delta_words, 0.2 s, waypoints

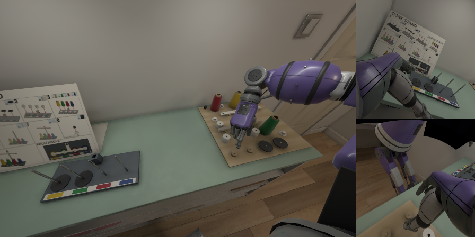R 250 380 259, 21 95 -24, -73 -1 -68, 45, tips 15 6 125, 15 88 125, 6 44 74, -10 40 66. L -463 314 -60, 73 50 47, 55 0 -84, 96, tips 15 12 123, 21 -106 124, 4 -106 125, -13 -107 122. Base. Head -29 46. Camera 490, 0 72 70, 100 0 0

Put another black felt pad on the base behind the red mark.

R right 53 down 11 away 10 ccw 4 tipright 1 close 1t500500500i500500500m500500498r500500499 L away 1 B500500500 E501500
